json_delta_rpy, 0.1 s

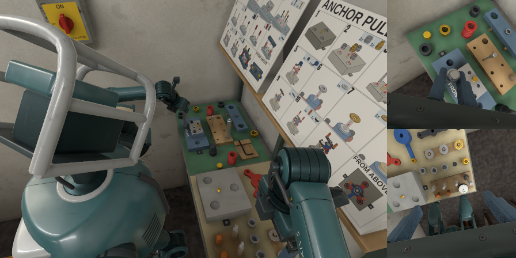R 383 -97 1122, 0 0 -100, 0 -100 0, 110. L 267 543 961, 39 42 -82, 74 -67 1, 19. Base. Camera 202 -268 1605, 9 72 -69, 99 -16 -3

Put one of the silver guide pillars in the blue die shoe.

{"left": {"position": {"x": 8.1, "y": 8.6, "z": -0.1}, "grip": 0.08}}
